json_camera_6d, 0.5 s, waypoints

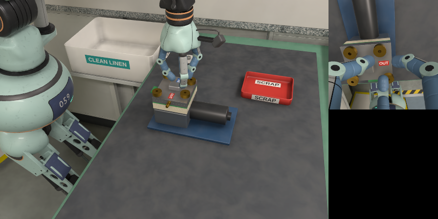R 42 -80 732, 6 75 65, -81 42 -41, 30, tips 0 -23 147, 20 11 146, -20 11 146. Base. Camera 603, -6 -75 -66
{"arm": {"position": [0.042, -0.080, 0.732], "rotation": [0.586, 0.504, -0.634, -0.808, 0.419, -0.414], "gripper": 0.030, "thumb": [0.000, -0.023, 0.147], "index": [0.020, 0.011, 0.146], "middle": [-0.020, 0.011, 0.146]}, "base": [0.000, 0.000, 0.000]}

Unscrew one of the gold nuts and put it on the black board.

{"arm": {"position": [0.050, -0.081, 0.740], "rotation": [0.291, 0.616, -0.732, -0.955, 0.236, -0.182], "gripper": 0.030, "thumb": [0.000, -0.023, 0.147], "index": [0.021, 0.011, 0.147], "middle": [-0.020, 0.011, 0.147]}, "base": [0.000, 0.000, 0.000]}
